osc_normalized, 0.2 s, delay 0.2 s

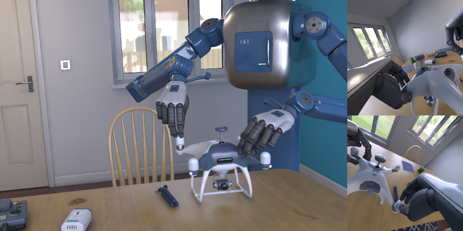R 648 -112 966, 1 0 -100, 96 29 1, 8, tips 22 53 175, 33 83 177, 9 82 177, -14 57 88, -30 57 79. L 656 167 921, 39 -36 -85, -90 4 -43, 26, tips 21 -42 176, 34 -92 178, 9 -86 178, -14 -60 82, -31 -58 74. Camera 1795 621 1283, -82 -54 -18, -54 84 -4

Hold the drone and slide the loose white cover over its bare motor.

[0.003, 0.001, -0.029, 0.000, 0.000, 0.000, 0.89, 0.000, 0.000, 0.000, 0.000, 0.000, 0.000, 0.000, 0.000, 0.000, 0.001, 0.002, -0.008, -0.002, 0.004, -0.012, 0.000, 0.000, 0.000, 0.000, 0.000, 0.000, 0.83, 0.000, 0.000, 0.000, 0.000, 0.000, 0.000, 0.000, 0.000, 0.000, 0.000, 0.000, 0.000, 0.000, 0.000, 0.000]
